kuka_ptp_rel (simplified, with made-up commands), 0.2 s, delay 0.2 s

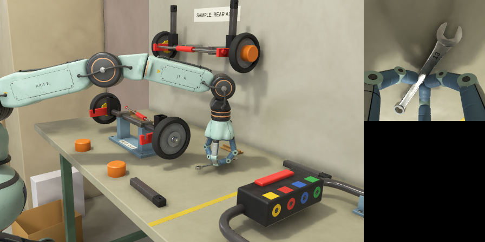R joints 35 58 36 6 77 53, 548 -396 19, 0 -1 -100, 2 -100 1, 7, tips 0 -19 134, 7 5 133, -7 4 133. Torso joints 157. Base. Camera -140 -1135 422, 57 78 -25, 81 -58 2

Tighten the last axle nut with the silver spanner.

PTP_REL {A1 -0.06, A2 0.38, A3 0.37, A4 0.01, A5 -0.76, A6 -0.03}
GRIP(0.0)
